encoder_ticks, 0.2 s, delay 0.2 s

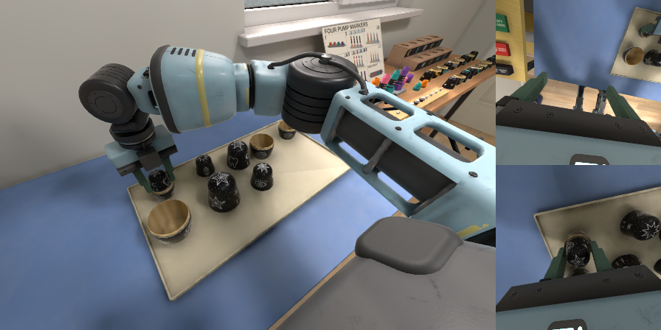R joints 135 13 -92 75 94 -90 57, 609 -38 56, 0 0 -100, 9 -100 0, 44. L joints 165 44 -81 102 -56 115 -112, 445 221 325, 0 0 -100, 0 -100 0, 110. Torso joints 177. Base. Head -34 45. Camera 255 -45 398, 59 -39 -71, -56 -83 0
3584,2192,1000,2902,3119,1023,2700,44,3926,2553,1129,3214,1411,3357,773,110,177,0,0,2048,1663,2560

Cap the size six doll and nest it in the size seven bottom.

3584,2189,999,2897,3120,1019,2698,59,3926,2552,1129,3214,1411,3357,774,110,177,0,0,2048,1663,2560
